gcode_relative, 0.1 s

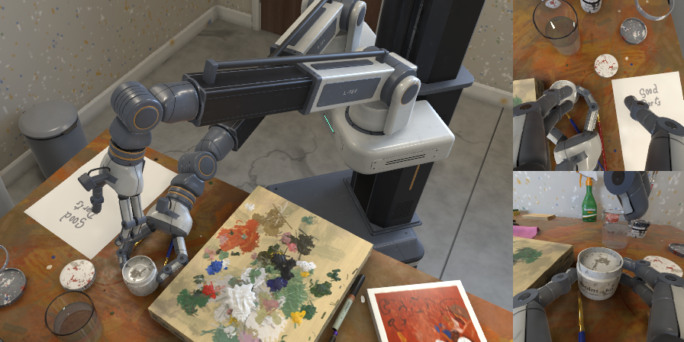R 684 507 31, 59 77 -25, 81 -58 10, 55, tips 0 -35 140, 12 38 144, -12 35 142. L 722 448 126, 38 16 -91, 51 -86 6, 74, tips 0 46 145, 12 -45 147, -12 -45 147. Camera 586 1023 836, -16 -65 -74, -97 25 -1

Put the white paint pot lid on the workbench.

T1 G91 G1 X0.0 Y0.0 Z0.0 A0.0 B0.0 C0.0 S40.7
T1 M100 (thumb) 0.0 -10.0 3.0
T1 M100 (index) 0.0 10.0 2.0
T1 M100 (middle) 0.0 7.0 1.0
T2 G91 G1 X0.0 Y0.0 Z0.0 A0.0 B0.0 C0.0 S74.5
